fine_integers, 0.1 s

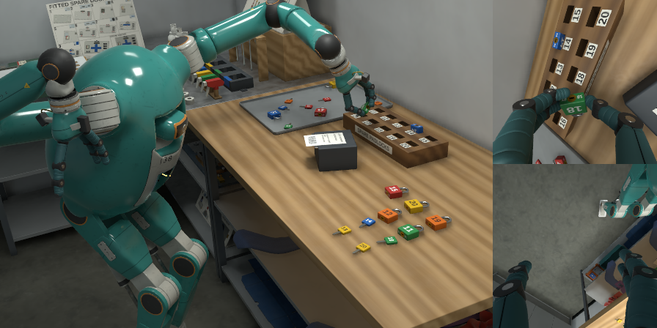R 202 -464 254, 0 0 -100, 0 100 0, 126, tips 0 -75 146, 12 74 147, -12 74 147. L 627 332 128, 39 32 -86, -37 -80 -47, 26, tips 0 23 146, 12 -15 145, -12 -26 147. Base. Camera 1010 -1365 818, -38 81 -45, 92 39 -8
20247,-46414,25386,-2,-31406,-1,12610,0,-7490,14558,1151,7365,14673,-1152,7365,14673,62694,33232,12794,-26053,6471,-4299,2636,0,2277,14552,1151,-1495,14476,-1152,-2642,14691,0,0,0

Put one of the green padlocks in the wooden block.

20243,-46407,25395,-2,-31410,-4,12610,0,-7487,14559,1152,7360,14675,-1151,7360,14675,64514,33980,14398,-25589,1457,-6529,1165,0,1577,14359,1151,-1534,14466,-1152,-1654,14416,6,-3,0
